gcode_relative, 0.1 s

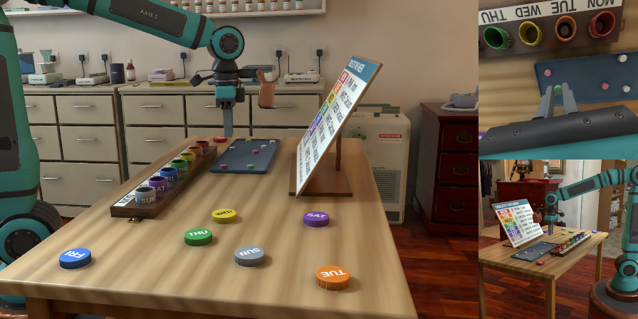R 572 73 857, 1 0 -100, 18 98 0, 17. Camera 489 -1068 1091, 9 96 -26, 99 -10 -3

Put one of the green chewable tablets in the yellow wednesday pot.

G91 G1 X-20.5 Y-2.5 Z-2.6 A0.0 B0.0 C0.0 S12.1
